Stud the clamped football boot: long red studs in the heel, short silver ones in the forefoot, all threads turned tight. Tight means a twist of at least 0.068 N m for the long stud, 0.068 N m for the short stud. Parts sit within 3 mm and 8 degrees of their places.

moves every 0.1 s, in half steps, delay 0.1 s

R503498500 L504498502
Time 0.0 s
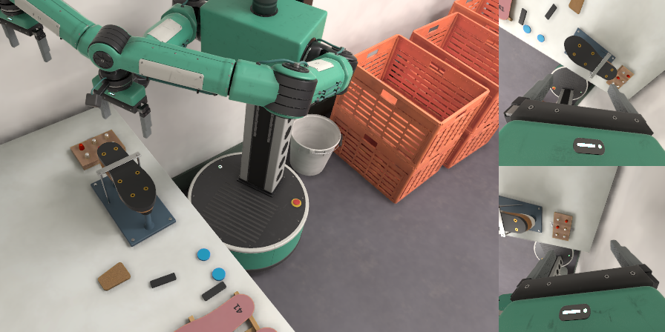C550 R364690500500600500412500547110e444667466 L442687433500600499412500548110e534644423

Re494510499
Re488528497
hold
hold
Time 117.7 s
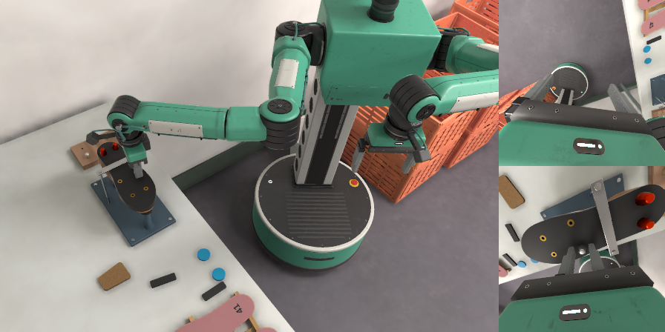C550 R441739439500600500455500590027e533677433 L591687407501600500400500497110e675644446

R499452506500472500500
R491438512500446500500
R468444530500420500500e464454516
R445464546500402500500
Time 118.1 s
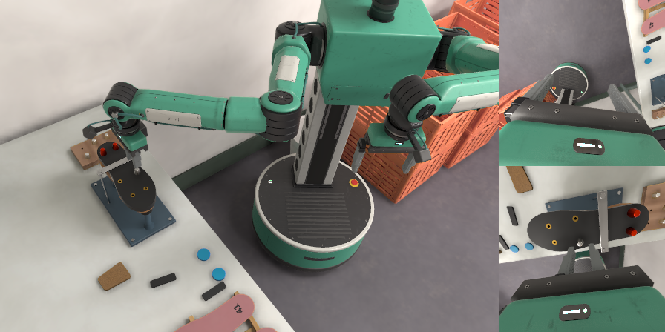C550 R439729440500600500431500573027e532672434 L591687407500600500400500497110e675644446

R431484557500394500500
R426494561498392501500
R427498560498392501500
R429498559498392501500
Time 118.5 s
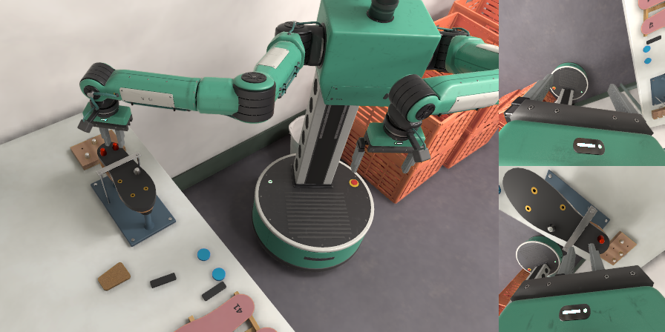C550 R423726452501600499400501502027e516664439 L591687407501600500400501497110e675644446

R429498561500392503500
R429502561500394503500
R429510559500394503500e423488551
R431522557498392501500
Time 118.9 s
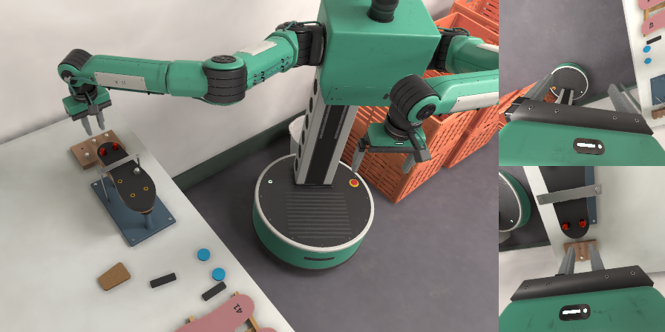C550 R407727465500600500430500428027e499660449 L591687407500600500400500497110e676644446

R437536552498392501500
R446552548500394503500
R456568537500392503500
R467578529500392503500
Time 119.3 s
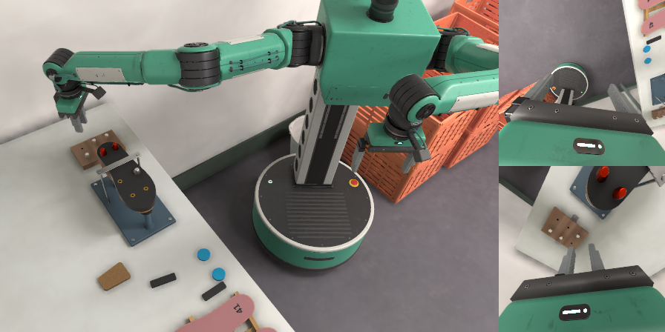C550 R393737476501600500504500400027e484660461 L591687407500600499400500497110e676644446

R480584520498392501500
R491586512498394501500
R499582506498392501500
R501572502498396501500
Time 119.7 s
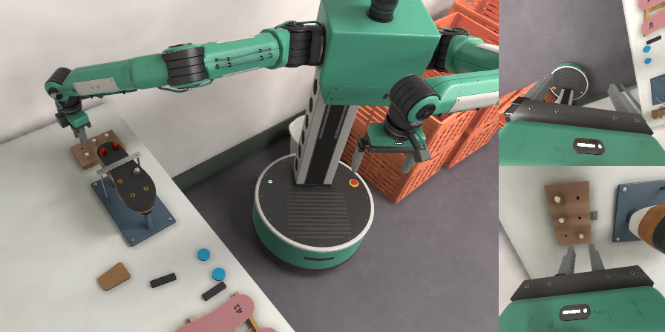C550 R389756479501600500576499435027e475666467 L591687407500600500400500497110e676644446

R501550502498416501500
R502530503500438503500
R504512502501468502500
R504500502500490500500
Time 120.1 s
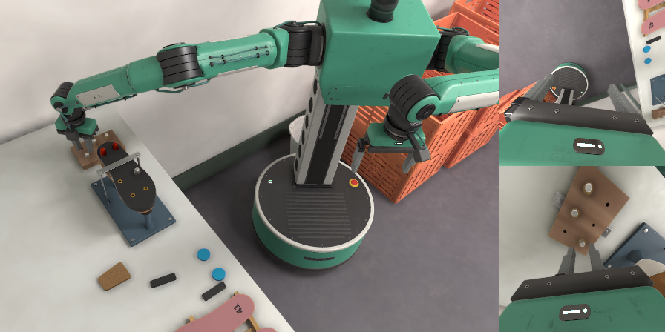C550 R389767479500600500599500487027e471669471 L591687407501600500400500497110e676644446

hold
hold
R501504502
R502512503
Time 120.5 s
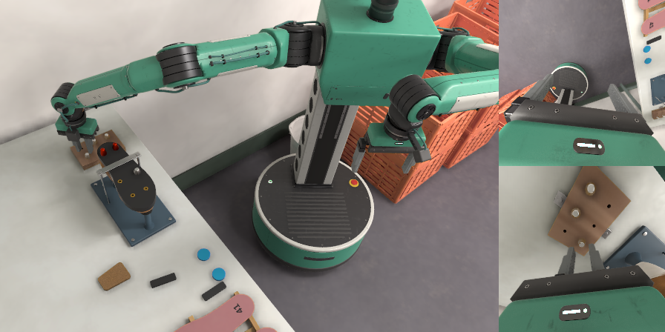C550 R389767479500600500599500488027e471669471 L591687407500600500400500497110e676644446

R502522503
R502526503
R502522503
R502516503
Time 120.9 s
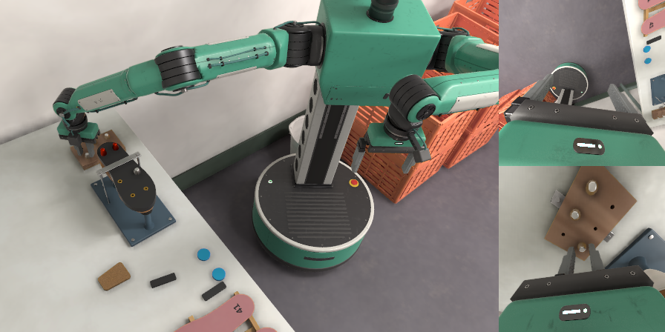C550 R389772479500600500599500488027e470672472 L591687407500600500400500497110e676644446

hold
hold
R503496500500500500482
hold
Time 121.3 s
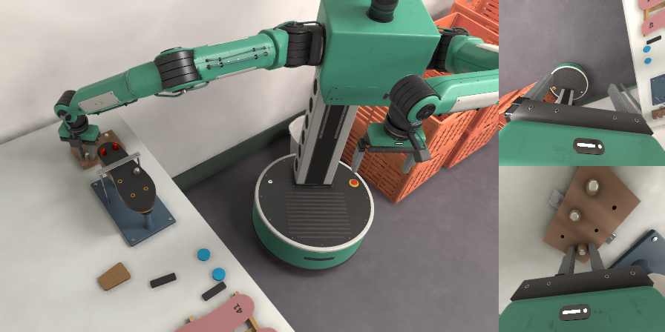C550 R389774479500600500599500488027e469673472 L591687407500600500400500497110e676644446

R501498502
hold
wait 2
R502482503
R502462503
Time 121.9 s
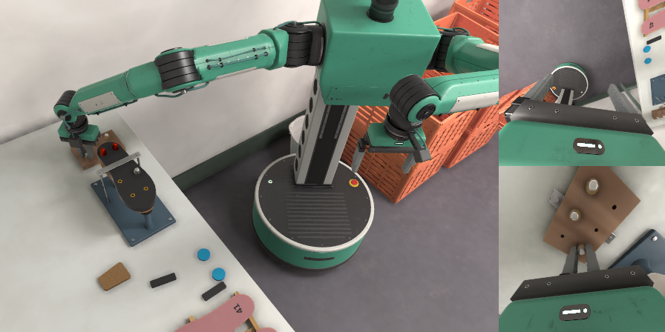C550 R389774479500600500599500488016e469673472 L591687407500600500400500497110e676644446

R503434500
R503410500500498500500
R504394499500488500500
R508390497500476500500
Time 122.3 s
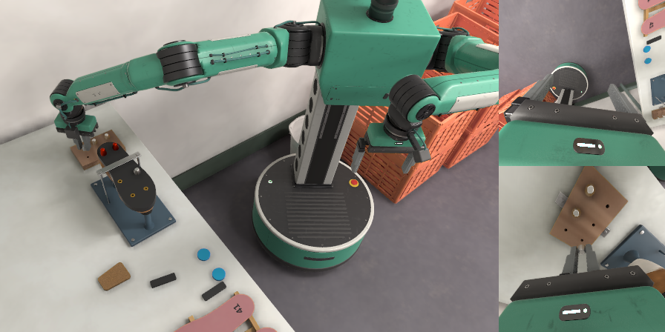C550 R389761479500600500599500489016e472665471 L591687407501600500400501497110e676644446

R516394485500462500500
R527398473500454500500
R541412458500452500500
R553426441500452500500
